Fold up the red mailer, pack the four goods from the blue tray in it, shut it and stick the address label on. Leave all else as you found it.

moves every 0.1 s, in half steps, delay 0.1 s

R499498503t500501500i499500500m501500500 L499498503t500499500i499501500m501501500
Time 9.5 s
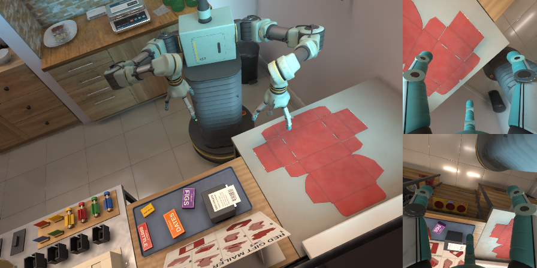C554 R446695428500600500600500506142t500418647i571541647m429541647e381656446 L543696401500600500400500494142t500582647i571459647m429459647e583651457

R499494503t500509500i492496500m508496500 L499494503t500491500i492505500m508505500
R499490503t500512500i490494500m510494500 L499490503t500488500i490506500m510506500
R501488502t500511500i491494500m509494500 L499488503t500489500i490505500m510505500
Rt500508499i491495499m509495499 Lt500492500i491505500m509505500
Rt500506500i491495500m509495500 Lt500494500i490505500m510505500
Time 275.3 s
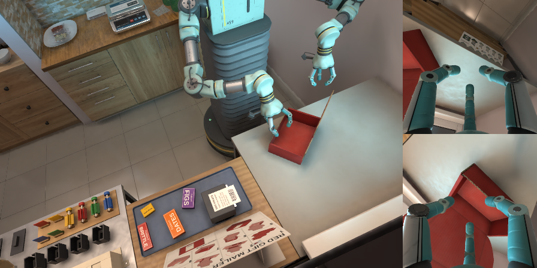C554 R548721403531587461547522586066t500459646i535521647m465520646e461677439 L611719464507598480519518596041t500529646i525485647m475485647e649663532

R349508544514528503500
R338510549514528503500
R334510550516530502500
R332512551516530502500
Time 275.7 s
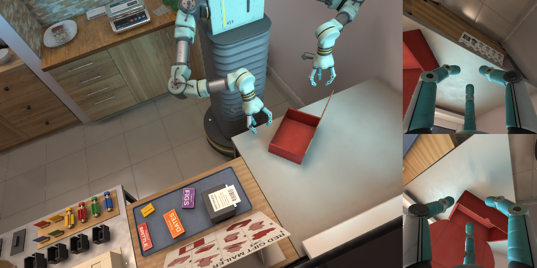C554 R526722409525590463559516579066t500459646i535521647m465520646e442677441 L611719464507598480519518596041t500529646i525485647m475485647e649663532

R332512551516530502500
R332512551516530502500
R332510551516530502500
R332510551516530502500
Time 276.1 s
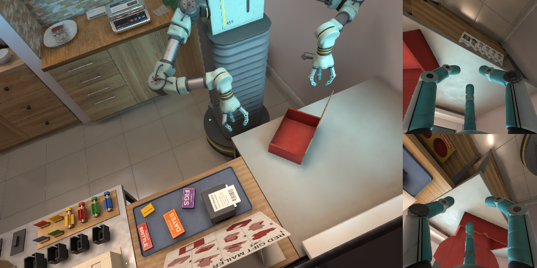C554 R500724417519593467571511570066t500459646i535521647m465520646e420673448 L611719464507598480519518596041t500529646i525485647m475485647e649663532

R332510551516530502500
R334512550514530503500
R334510550514528503500
R334510550514528503500
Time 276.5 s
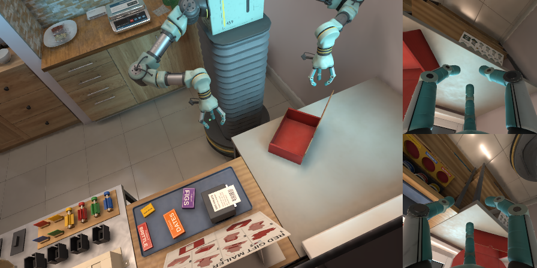C554 R474726425513595472581506558066t500459646i535521647m465520646e399665461 L611719464507598480519518596041t500529646i525485647m475485647e649663532

R334510550516530502500
R334510550516530502500
R334510550516530502500
R334510550514530503500
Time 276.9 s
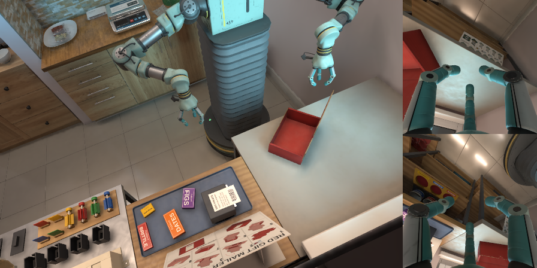C554 R449729432509597479589502545066t500459646i535520647m465520646e383652476 L611719464507598480519518596041t500529646i525485647m475485647e649663532

R334510550514530503500
R334510550514530503500
R334508550514530503500
R332510551514530503500
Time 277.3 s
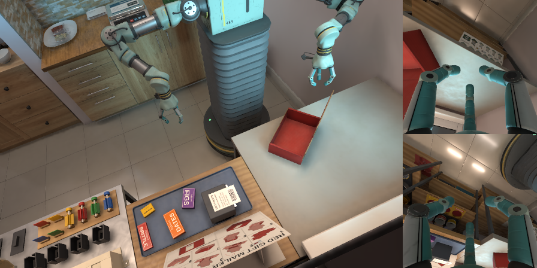C554 R423731440505599486595500530066t500459646i535520647m465520646e376636490 L611719464507598480519518596041t500529646i525485647m475485647e649663531

R332508551514530503500
R332510549514528503500
R335508548514528503500
R347508545514526503500e497482523
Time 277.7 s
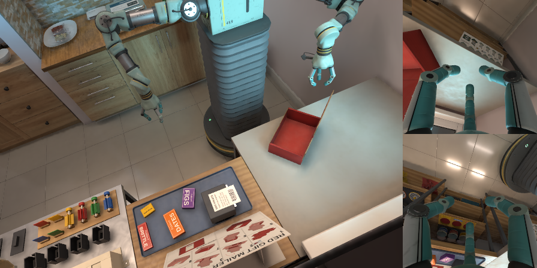C554 R397733448502600493599499515066t500459646i535520647m465520646e374624497 L611719464507598480519518596041t500529646i525485647m475485647e649663531

R365506541512524502500
R406504530507518501500
hold
hold
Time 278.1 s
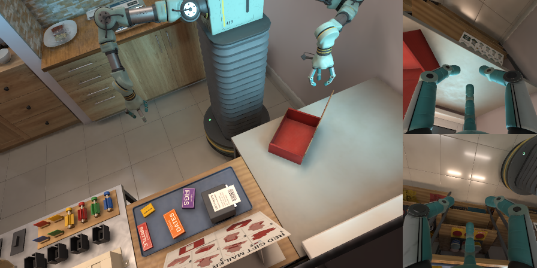C554 R375735455501600500600499501066t500459646i535520647m465520646e374622500 L611719464507598480519518596041t500529646i525485647m475485647e649663531

hold
hold
hold
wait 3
R503496501
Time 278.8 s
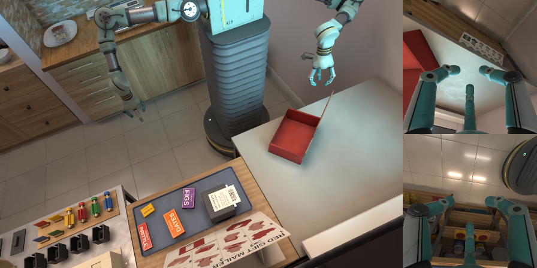C554 R373735455501600500600499499066t500459646i535520647m465520646e374622501 L611719464507598480519518596041t500529646i525485647m475485647e649663531

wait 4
R503486503e501492497 L501488502e497496499
R503470503e501474497 L501472502e497480499
R501452502e501458497 L501454502e497462499
R501446502e500450496 L502446504e498450501
